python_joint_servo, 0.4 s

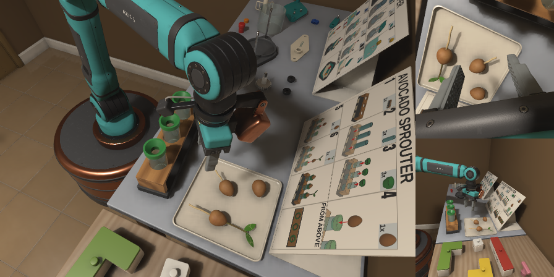R joints 28 9 84 -5 90 -62, 655 -331 1012, -8 -5 -100, -56 83 0, 60. Camera 762 -615 1474, -20 56 -80, 94 35 1
arm.servo_j([0.480, 0.156, 1.465, -0.083, 1.563, -1.074])
arm.gripper.move(0.060)

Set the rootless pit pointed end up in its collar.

arm.servo_j([0.457, 0.234, 1.405, -0.054, 1.617, -0.406])
